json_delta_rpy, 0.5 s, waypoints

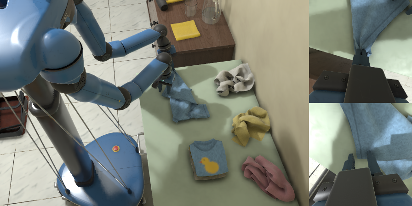R 420 142 834, 0 0 -100, 88 -47 0, 36. L 480 285 836, 21 -33 -92, -98 -8 -20, 3. Base. Camera 297 -898 2172, 4 58 -81, 99 -13 -5

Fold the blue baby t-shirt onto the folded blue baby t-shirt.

{"right": {"position": {"x": 3.9, "y": -1.8, "z": -17.9}, "rotation": {"roll": 0.1, "pitch": -0.1, "yaw": -0.1}, "grip": 0.41}, "left": {"position": {"x": 0.0, "y": 0.1, "z": 0.0}, "rotation": {"roll": 0.1, "pitch": 0.0, "yaw": 0.0}, "grip": 0.00}, "base": {"forward": 0.1, "left": 0.2, "turn_left": 0.0}}
